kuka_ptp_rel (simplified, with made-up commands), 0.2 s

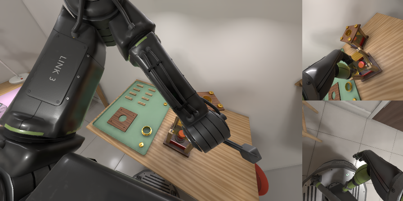R joints -35 14 -5 41 -93 8 -133, -64 -312 445, 37 52 -77, -37 -67 -64, 96, tips 15 -12 123, 21 106 124, 4 106 125, -13 107 122, -28 104 102. L joints 126 -1 -107 126 79 -74 117, 306 -59 1042, -2 9 -100, -98 19 4, 0, tips 15 -40 124, 23 -54 125, 7 -53 125, -10 -43 56, -22 -41 51. Torso joints 456. Base. Head 19 48. Camera 94 23 1424, 63 22 -74, 32 -95 0

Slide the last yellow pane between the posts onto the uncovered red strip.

R: PTP_REL {A1 0.01, A2 -0.03, A3 0.07, A4 -0.02, A5 0.13, A6 0.03, A7 -0.21}
L: PTP_REL {A1 -1.52, A2 -0.21, A3 0.80, A4 -0.19, A5 -1.17, A6 -2.02, A7 0.78}
